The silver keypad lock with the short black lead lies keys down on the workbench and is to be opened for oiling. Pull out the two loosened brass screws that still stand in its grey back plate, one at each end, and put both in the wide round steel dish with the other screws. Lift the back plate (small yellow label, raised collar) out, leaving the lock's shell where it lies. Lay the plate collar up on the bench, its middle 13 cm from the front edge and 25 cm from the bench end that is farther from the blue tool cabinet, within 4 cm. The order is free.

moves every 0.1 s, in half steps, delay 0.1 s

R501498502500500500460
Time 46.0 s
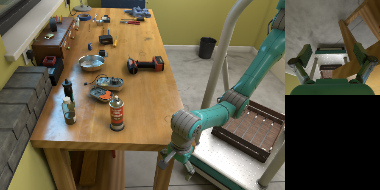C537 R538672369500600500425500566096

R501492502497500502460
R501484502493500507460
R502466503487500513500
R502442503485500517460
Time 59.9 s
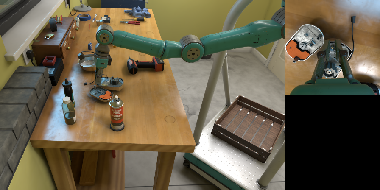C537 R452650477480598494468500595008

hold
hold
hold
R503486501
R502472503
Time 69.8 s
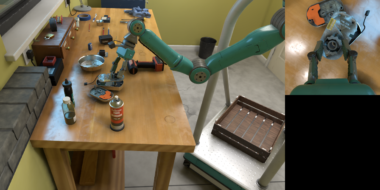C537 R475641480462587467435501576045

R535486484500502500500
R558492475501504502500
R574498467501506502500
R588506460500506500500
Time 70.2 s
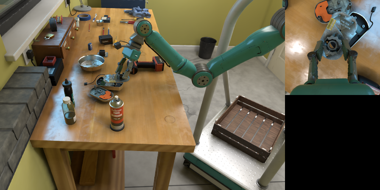C537 R484640476461586468437500578045

R595510455500506500500
R597514454498508501500
R597516454498508501500
R598520456500506500500
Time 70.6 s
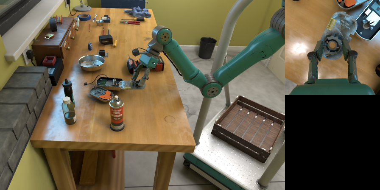C537 R504642466458586471442499581045

R598526456500506500500
R592532458499504498500
R582536461500504496500
R563540472
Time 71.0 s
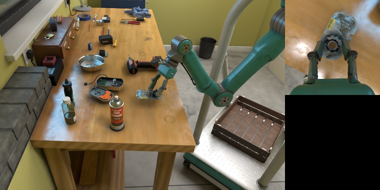C537 R524649456457586472445499584045

R542542480
R521534491499500498500
R508522497499502498517
R503510501
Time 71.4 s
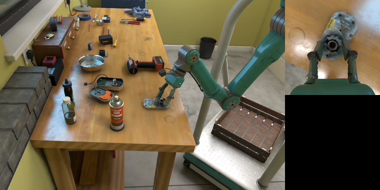C537 R532658452458587473446500584045

R503500501500500500500
R501498502
hold
hold
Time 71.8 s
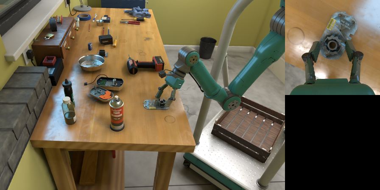C537 R532659452458587473447500585062

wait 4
R501498502
hold
hold
R501482502499500503500
R504466502499500506500
R507450503497500509500
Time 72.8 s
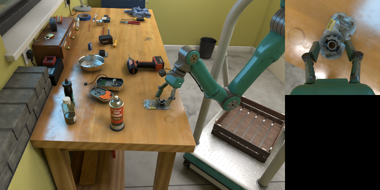C537 R532656452457586473447500585062

R510442505495500515500
R516442506495500515500
R520448506495500515500
R520460506496500512500
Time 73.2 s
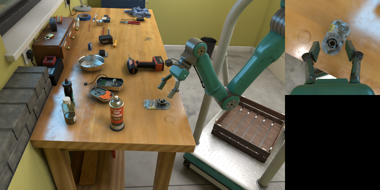C537 R534645453448580470447497585062

R518474505498500508500
R509486503
hold
R501498502
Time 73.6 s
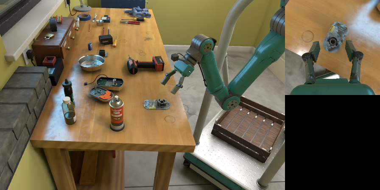C537 R537640454444577470447495585062

hold
hold
hold
hold
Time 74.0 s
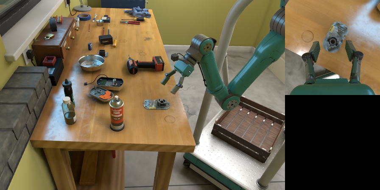C537 R537640454444577470447495585062

hold
hold
hold
hold
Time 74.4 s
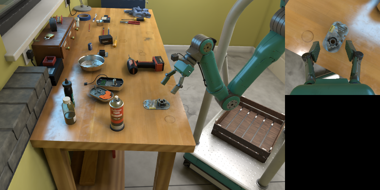C537 R537640454444577470447495585062

done
